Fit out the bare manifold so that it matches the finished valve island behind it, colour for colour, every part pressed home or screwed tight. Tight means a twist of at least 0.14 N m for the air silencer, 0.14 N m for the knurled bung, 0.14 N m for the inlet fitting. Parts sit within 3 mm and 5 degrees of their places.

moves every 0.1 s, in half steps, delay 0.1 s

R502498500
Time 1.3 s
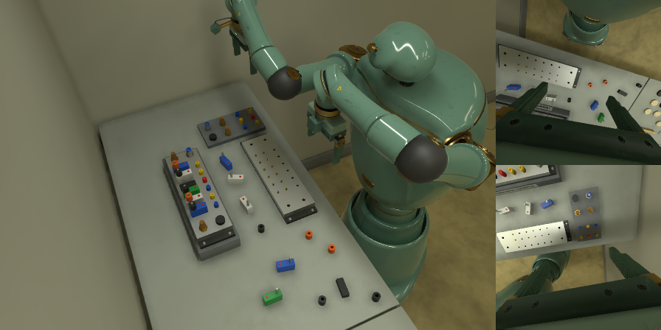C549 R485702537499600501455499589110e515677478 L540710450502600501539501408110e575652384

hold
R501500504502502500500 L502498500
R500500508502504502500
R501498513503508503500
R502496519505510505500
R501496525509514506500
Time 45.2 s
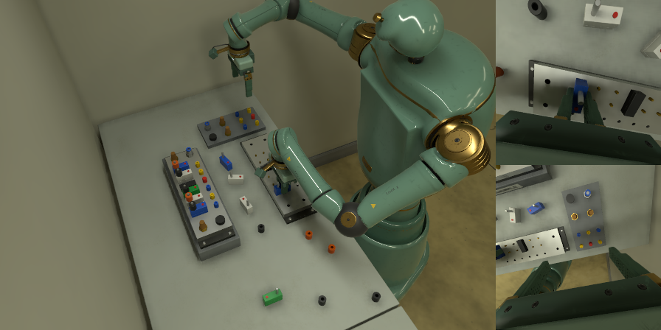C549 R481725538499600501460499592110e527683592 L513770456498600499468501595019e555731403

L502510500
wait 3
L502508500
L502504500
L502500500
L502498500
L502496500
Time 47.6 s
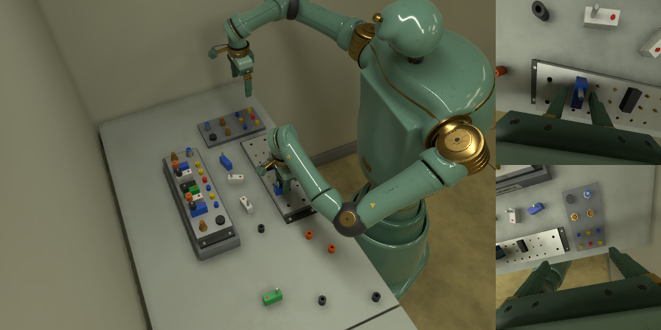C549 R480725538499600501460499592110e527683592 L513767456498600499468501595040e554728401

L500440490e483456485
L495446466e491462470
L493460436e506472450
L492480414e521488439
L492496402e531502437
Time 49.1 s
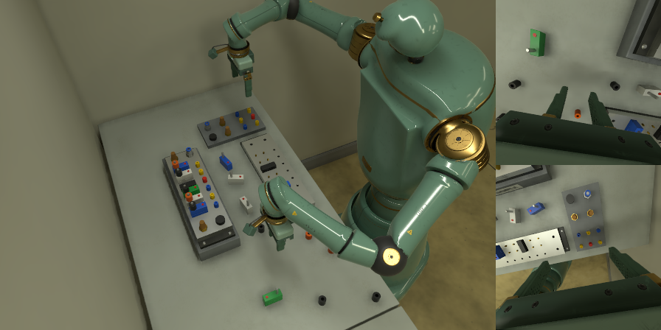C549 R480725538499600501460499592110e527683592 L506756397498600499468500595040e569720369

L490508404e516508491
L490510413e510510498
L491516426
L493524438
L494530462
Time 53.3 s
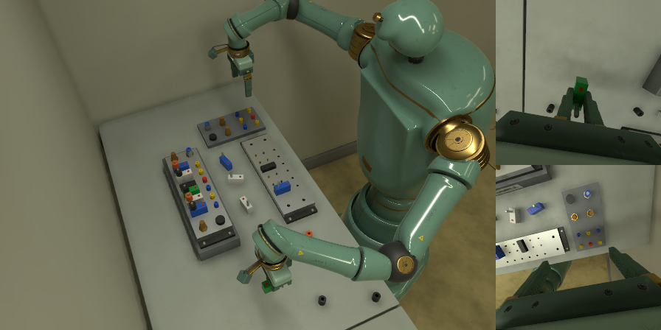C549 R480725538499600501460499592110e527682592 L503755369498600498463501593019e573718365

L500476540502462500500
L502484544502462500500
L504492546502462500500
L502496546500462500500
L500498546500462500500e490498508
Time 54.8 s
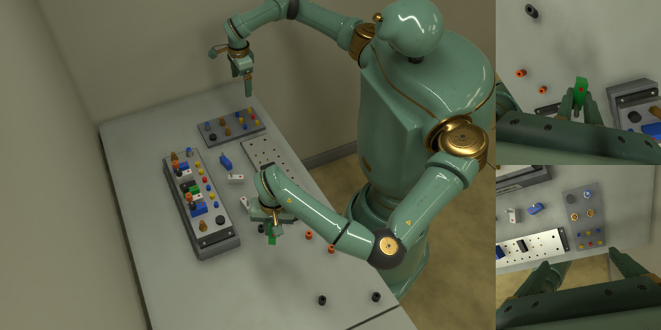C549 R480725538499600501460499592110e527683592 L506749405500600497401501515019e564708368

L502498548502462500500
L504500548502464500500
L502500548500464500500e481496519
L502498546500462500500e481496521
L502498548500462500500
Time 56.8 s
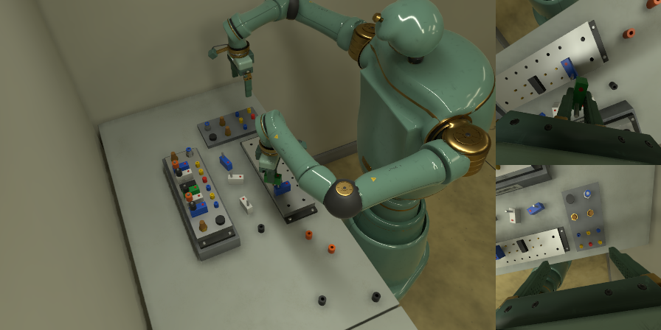C549 R480725538499600501460499592110e527683592 L507750458503600500471501404019e544695397

L502498546500462502500
L504502546502464500500
L504506544502462500500
L506512544500462500500
L504518540500462500500
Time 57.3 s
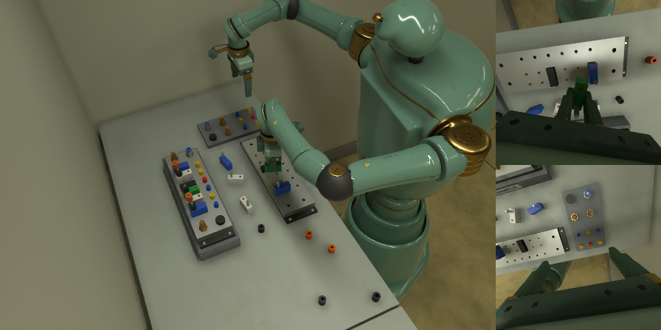C549 R480725538499600501460499592110e527683592 L506751471502600501505501400019e541692407

L503526536500464500500
L501536522500470502500
L502544510500478502500
L504544504502488500500
L504538502e504532500
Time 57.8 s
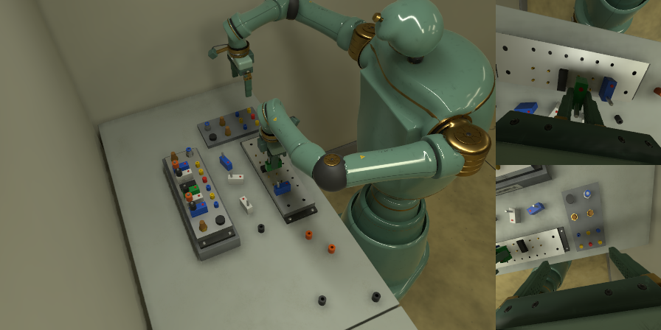C549 R480725538499600501460499592110e527683592 L506760477502600501532500405019e540696412

L502526500e504526500
L500514500
L500506500
hold
hold
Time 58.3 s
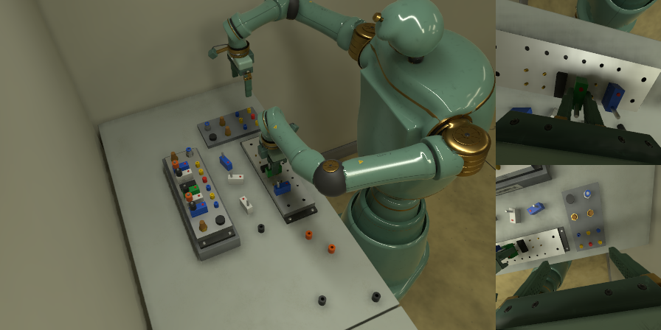C549 R480725538499600501460499592110e527682592 L506765478502600501532501405019e541700412

hold
L500498500
L498500500
hold
L498502500500498500500
L498502500
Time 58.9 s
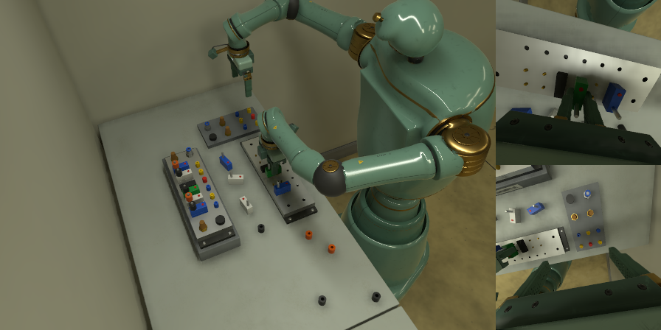C549 R480725538499600501460499592110e527683592 L506765478502600502532501405019e541700413

L498502500
L500502500
L502504500
L502504500
L500504500
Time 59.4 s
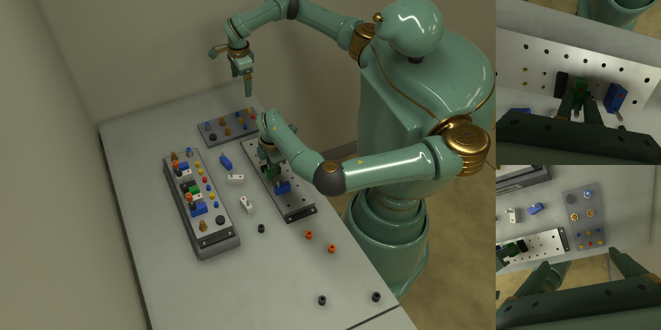C549 R480725538499600501460499592110e527682592 L506767478502600501533501406019e541701413

L500504500
hold
L500504500
hold
L500506500
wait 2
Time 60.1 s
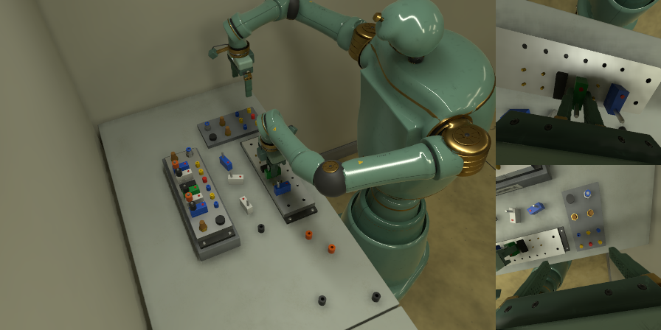C549 R481725538499600501460499592110e527682592 L506767478502600501533501406019e541701413

L500506500
L500508502
L500510502
L500512502
L500512500
L500514500
hold
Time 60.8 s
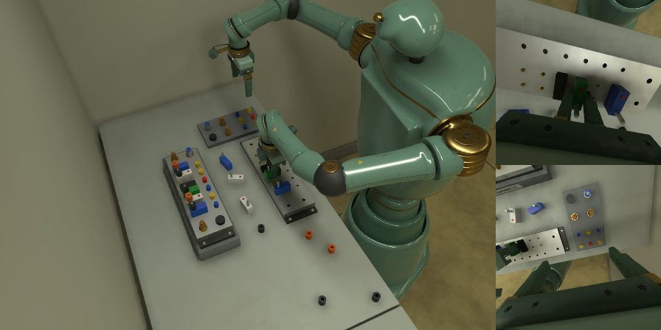C549 R481725538499600501460499592110e527682592 L506768478502600501533500406019e541702413

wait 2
L500504500
L500502500
L500498500
L500496500
L500494500
L500492500
hold
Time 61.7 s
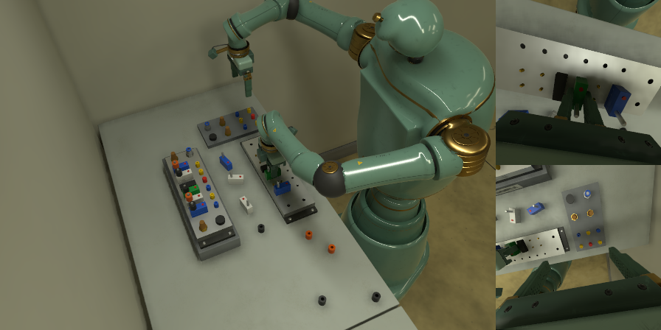C549 R480725538499600501460499592110e527683592 L506769478502600501533500406019e541702413

hold
L500492500500500502514
L500492500500500502511
hold
hold
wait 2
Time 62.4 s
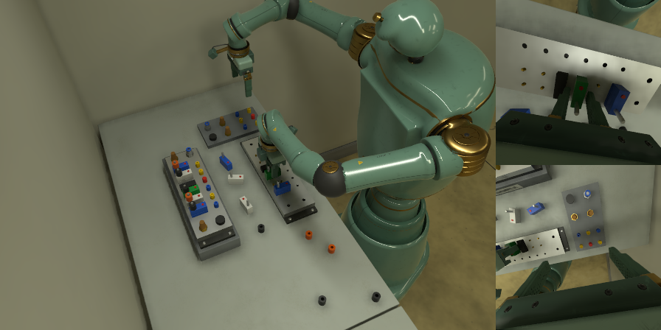C549 R480725538499600501460499592110e527682592 L505768478502600501533501406030e541701413

L502494500500500500540
L502486500
L500472500
L498462500
L496450496500498500500
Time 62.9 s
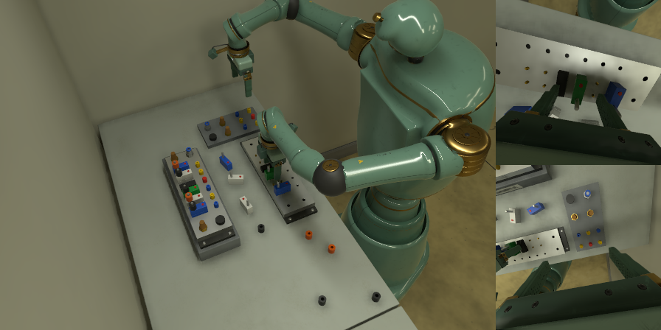C549 R480725538499600501460499592110e527682592 L505763478502600502533501406070e541698413

L491444486
L474452463500494500500
L454466440500492500500
L443484428500490498500
L439498421500490500500
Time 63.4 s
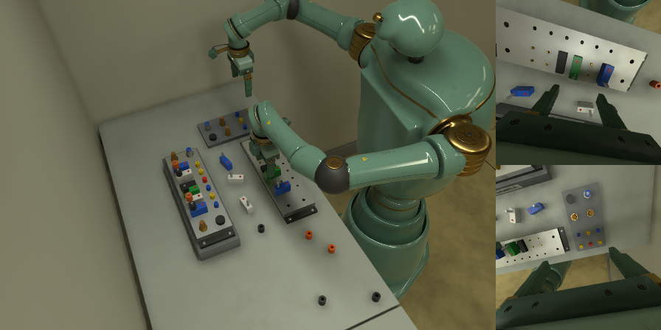C549 R480725538499600501460499592110e527682592 L496752467502600502538501408070e541692407

L439508423500490500500
L443516430498492500500
L456534448498492500500
L473548469500494502500
L489550486500496502500
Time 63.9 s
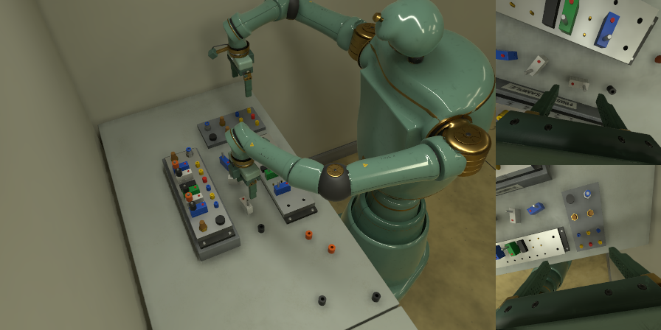C549 R480725538499600501460499592110e527683592 L484759451503600502545501411070e542697406

L496542496
L498530502
L500520502
hold
hold
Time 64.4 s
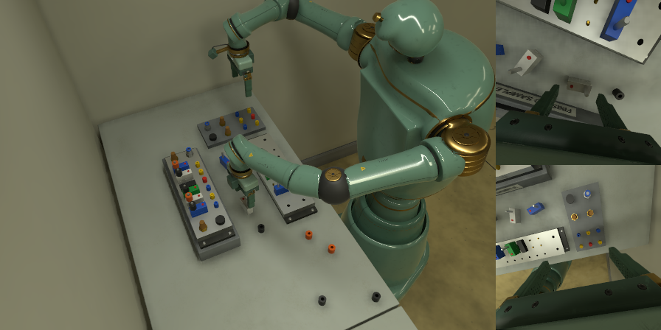C549 R480725538499600501460499592110e527682592 L483767451502600502546501411070e542701407

hold
L502506500
L502512498
L502518498
L500520500
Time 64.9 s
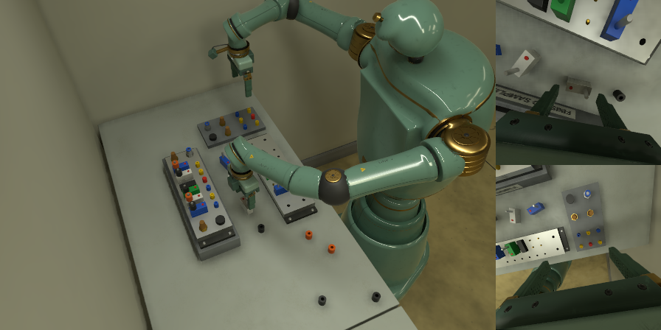C549 R480725538499600501460499592110e527682592 L483769450502600502546501411070e542702408

L500522500
L502522500
L502524500
L502524500
L500518502
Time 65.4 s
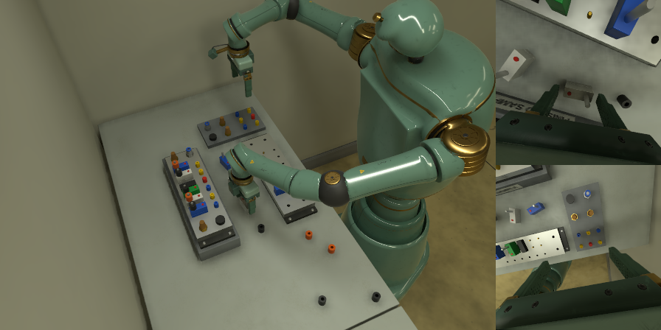C549 R480725538499600501460499592110e527682592 L483775450502600502546501411070e543706409

L500514502
hold
hold
hold
L500498498500500500460
L502500500500500500460
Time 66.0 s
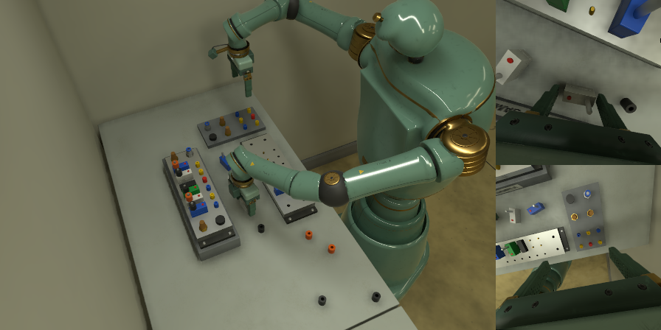C549 R480725538499600501460499592110e527682592 L483777451502600502546501411070e543707410

L502500500500500500460
hold
hold
L500498500500500500460
L500498500500500500490
